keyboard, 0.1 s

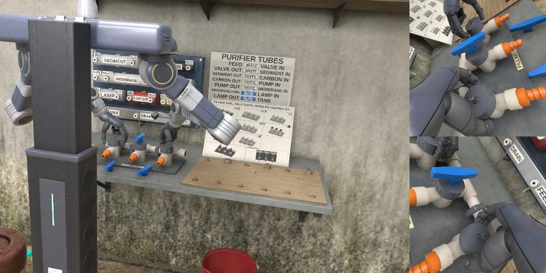R -136 496 1610, 1 100 -1, -42 1 91, 64, tips 15 7 124, 24 86 125, 6 86 125, -10 40 66, -22 40 58. L -381 498 1661, 0 100 0, -100 0 -9, 65, tips 15 -7 124, 24 -86 126, 6 -86 126, -10 -40 66, -21 -39 59. Base. Camera 582, 2 26 97, 100 -7 0

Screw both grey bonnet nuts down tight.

R> r1 q9 L> q9 x1
